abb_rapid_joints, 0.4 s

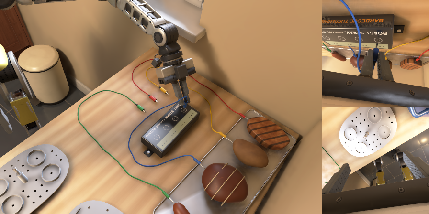R joints 105 -4 -87 63 -77 98 -112, 459 76 210, 0 0 -100, 0 -100 0, 110. L joints 34 86 -41 74 103 -41 -20, 494 605 80, 67 0 -74, -1 100 -1, 10. Torso joints 384. Base. Camera 885 253 718, -50 34 -80, 49 87 6
T_ROB_R: MoveAbsJ [104.9,-4.1,-87.5,62.8,-77.4,97.9,-111.8], vmax, fine, tool0;
T_ROB_R: g_MoveTo 110.0;
T_ROB_L: MoveAbsJ [33.7,85.7,-41.5,73.7,102.5,-41.1,-20.2], vmax, fine, tool0;
T_ROB_L: g_MoveTo 10.3;
Set_torso [384.3];
Set_base [0.0,0.0,0.0];

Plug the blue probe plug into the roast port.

T_ROB_R: MoveAbsJ [104.8,-4.2,-87.5,62.7,-77.4,98.0,-111.9], vmax, fine, tool0;
T_ROB_L: MoveAbsJ [32.5,85.1,-42.1,73.2,103.3,-39.3,-21.1], vmax, fine, tool0;
T_ROB_L: g_MoveTo 0.0;
Set_base [-0.3,0.0,0.0];
